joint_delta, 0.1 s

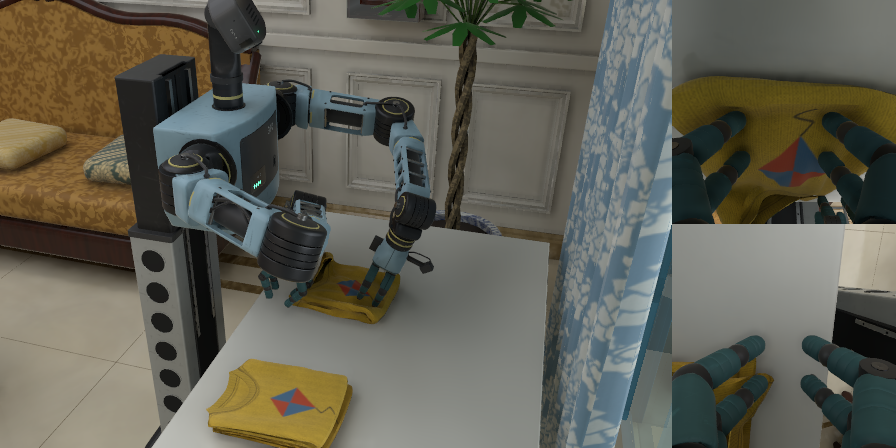R joints 89 33 -113 140 -93 71 105, 183 -79 793, -28 0 -96, -96 1 28, 28, tips 19 -22 131, 19 22 131, -19 22 131, -19 -22 131. L joints 86 13 -105 87 -72 81 -21, 368 -1 789, -37 0 -93, -1 -100 0, 58, tips 18 37 131, 19 -37 131, -19 -37 131, -19 38 131. Torso joints 617. Base. Camera 637 -1226 1623, -25 85 -47, 96 28 0

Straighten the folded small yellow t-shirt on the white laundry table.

R499500499498499499499499t500500499i500500500m500500500r500500500 L497494501477501506484501t500500500i500500500m500500500r500500499 B500500500
